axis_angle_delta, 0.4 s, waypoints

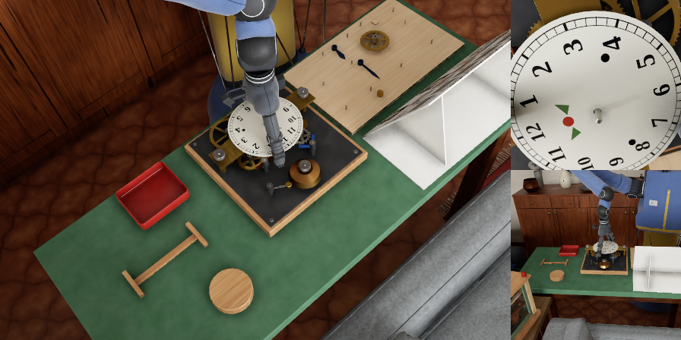R 670 -260 918, -5 0 -100, -99 9 5, 152, tips 0 -95 175, 15 94 176, -15 94 176. Camera 1396 -490 1929, -52 13 -84, 39 91 -10

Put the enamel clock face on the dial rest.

position: 0.0 0.0 2.1; gripper: 15.2; thumb: 0.0 0.7 0.3; index: 0.0 -0.5 0.2; middle: 0.0 -0.9 0.4
